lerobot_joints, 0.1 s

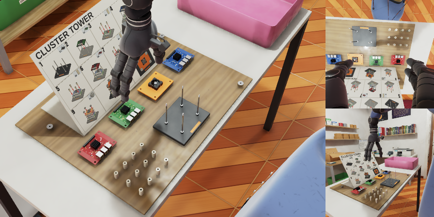R joints 136 15 -113 116 -59 35 85, 592 71 259, 0 3 -100, -32 95 2, 144, tips 0 -84 177, 15 82 179, -15 82 179. Torso joints 554. Camera -79 463 1088, 51 -35 -78, -57 -82 0
{"j1.pos": 136.1, "j2.pos": 14.5, "j3.pos": -112.5, "j4.pos": 116.2, "j5.pos": -59.2, "j6.pos": 35.0, "j7.pos": 84.6, "grip.pos": 95, "thumb_x.pos": 0.0, "thumb_y.pos": -84.2, "thumb_z.pos": 177.2, "index_x.pos": 15.2, "index_y.pos": 82.3, "index_z.pos": 178.7, "middle_x.pos": -15.2, "middle_y.pos": 82.3, "middle_z.pos": 178.7, "t1.pos": 554.1}

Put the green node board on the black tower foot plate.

{"j1.pos": 133.5, "j2.pos": 13.8, "j3.pos": -113.7, "j4.pos": 115.6, "j5.pos": -58.7, "j6.pos": 32.1, "j7.pos": 84.1, "grip.pos": 84, "thumb_x.pos": 0.0, "thumb_y.pos": -75.2, "thumb_z.pos": 176.2, "index_x.pos": 15.2, "index_y.pos": 72.3, "index_z.pos": 177.7, "middle_x.pos": -15.2, "middle_y.pos": 72.3, "middle_z.pos": 177.7, "t1.pos": 554.0}
